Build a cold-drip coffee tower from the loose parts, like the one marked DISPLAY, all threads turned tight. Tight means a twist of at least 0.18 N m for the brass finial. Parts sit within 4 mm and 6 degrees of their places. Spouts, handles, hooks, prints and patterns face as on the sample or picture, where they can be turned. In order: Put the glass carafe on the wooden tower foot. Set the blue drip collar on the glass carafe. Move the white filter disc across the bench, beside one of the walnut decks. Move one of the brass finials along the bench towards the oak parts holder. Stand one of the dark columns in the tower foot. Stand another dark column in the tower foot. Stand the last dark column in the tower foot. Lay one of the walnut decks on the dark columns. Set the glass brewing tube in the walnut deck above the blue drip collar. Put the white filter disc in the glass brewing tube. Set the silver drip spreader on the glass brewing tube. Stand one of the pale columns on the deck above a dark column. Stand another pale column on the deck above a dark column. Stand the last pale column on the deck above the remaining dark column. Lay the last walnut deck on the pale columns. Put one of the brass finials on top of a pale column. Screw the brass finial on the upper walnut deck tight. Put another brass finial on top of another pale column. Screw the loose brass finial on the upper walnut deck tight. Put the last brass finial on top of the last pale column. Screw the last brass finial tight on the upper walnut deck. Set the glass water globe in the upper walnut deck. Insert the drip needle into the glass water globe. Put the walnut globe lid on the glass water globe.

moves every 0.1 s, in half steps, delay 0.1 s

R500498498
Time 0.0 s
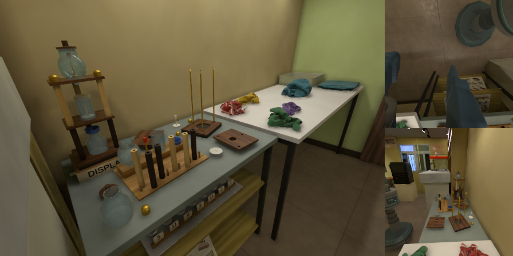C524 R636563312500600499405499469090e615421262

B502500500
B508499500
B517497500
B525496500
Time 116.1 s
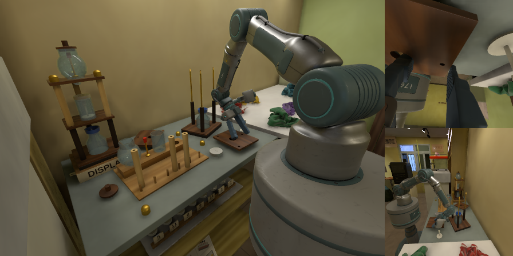C524 R564606457548573450579489560071e550483433

R499436502500492502500
R498420507499482504500
R495398520500470510500
R494378532501462512500
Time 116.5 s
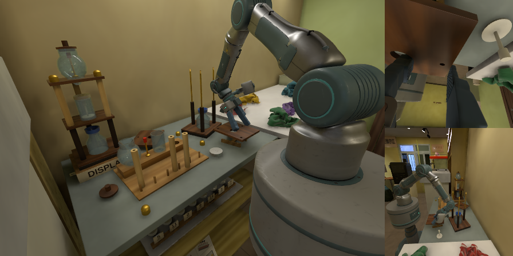C524 R564595458550573454575489565071e551474428

R490368542503456512500
R485368547505452511500
R476370551506448509500
R470372553506444507500
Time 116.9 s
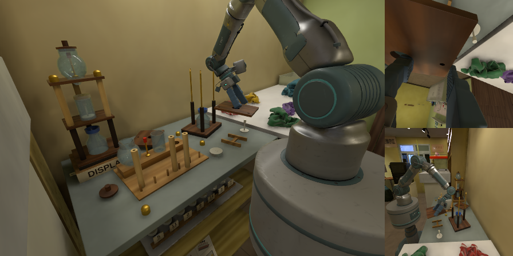C524 R561565468555580476547494588071e552457414

R460376555505442505500
R450380558507442502500
R436388559508442500500
R425396562508442498500
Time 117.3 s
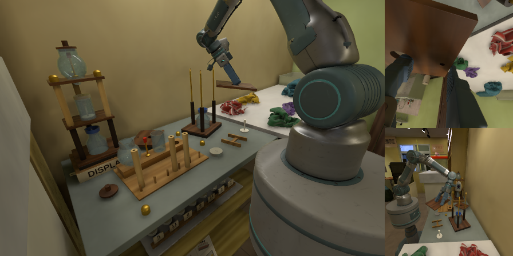C524 R552539480557582504506491599071e551446401

R412408563507444496500
R403422565509444494500
R392438564511444493500
R384456564508444492500
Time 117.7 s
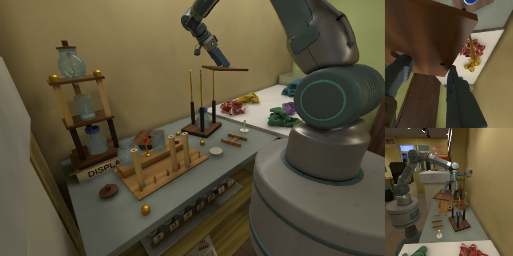C524 R532521495553579532464486592071e546444395

R377474559508444492500
R376490555507446494500
R390498546505452495500
R410502537503460495500
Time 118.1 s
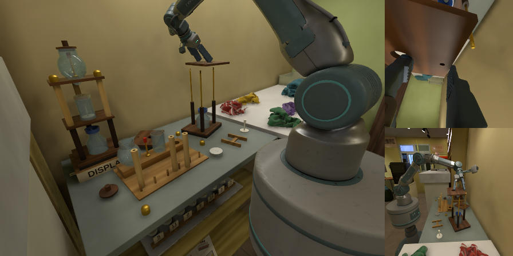C524 R506516507540574554430486570071e538449397

R438506524501468498500
R464506513500476498500
R487504505
hold
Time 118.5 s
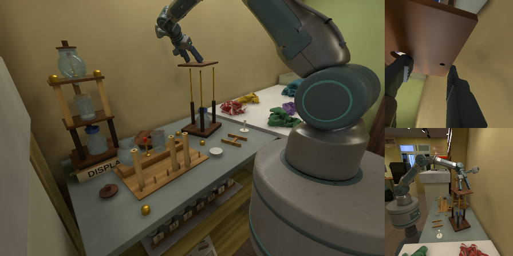C524 R493517512530572562417488554071e533452398

hold
hold
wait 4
R505496497
hold
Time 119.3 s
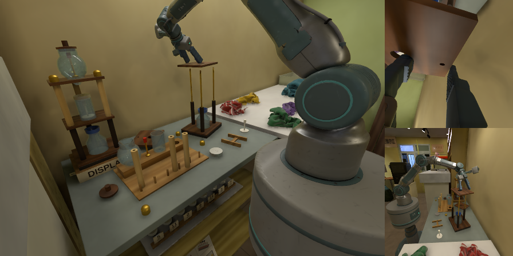C524 R493518512530573562417488554071e533453398

R506496499
hold
hold
R501506496498498499500
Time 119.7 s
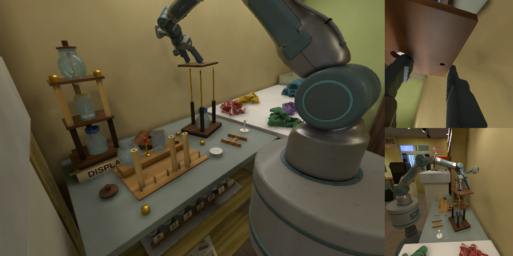C524 R493518512530573562417488554071e533453398

R499514496497498497500
R500516498
R501510498
R503502497
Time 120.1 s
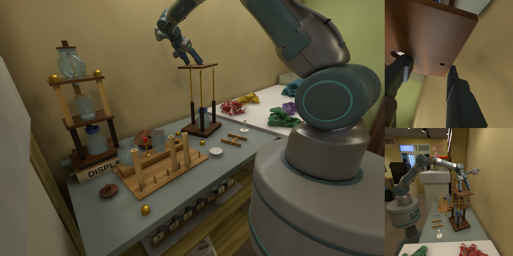C524 R493521512530573561416490554071e532454399

hold
hold
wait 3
R503498497
R503502497
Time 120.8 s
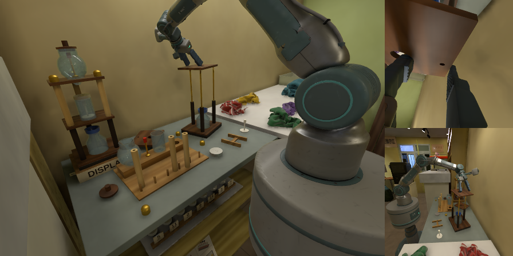C524 R493521512530573562416489554071e532454399

R504504499
R504506499
R503506497
R503506497
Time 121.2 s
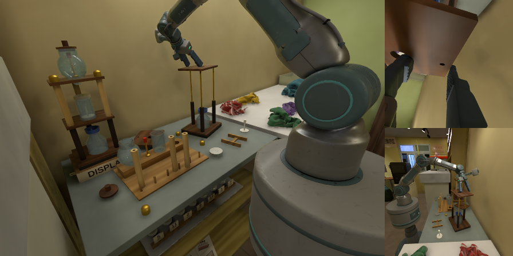C524 R493523512530573562416489554071e532454399

R503506497
R504506499
R504504499
R503504497
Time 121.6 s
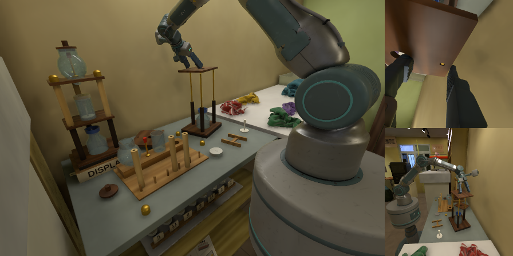C524 R493525512530573562416489553071e532454400

R503506497
R501506498
R501506498
R502504500
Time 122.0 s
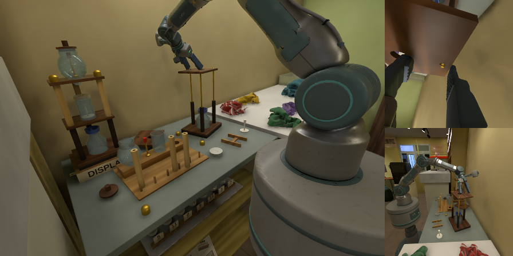C524 R493527512530573561416490554071e532455400

hold
R504498499
R503496497
hold
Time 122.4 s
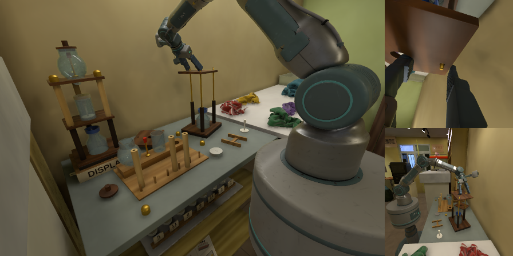C524 R493528512530573561416489554071e531455400

hold
R503514497
R503534497
R504550499
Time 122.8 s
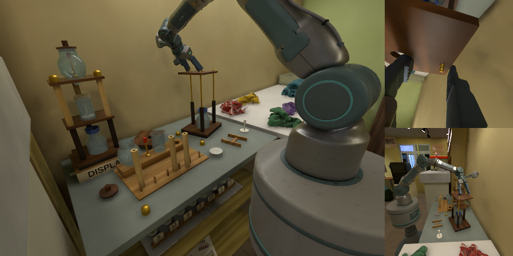C524 R493530512530573562416489553071e531455400

R502554500
R503556497
R503556497
R503556497
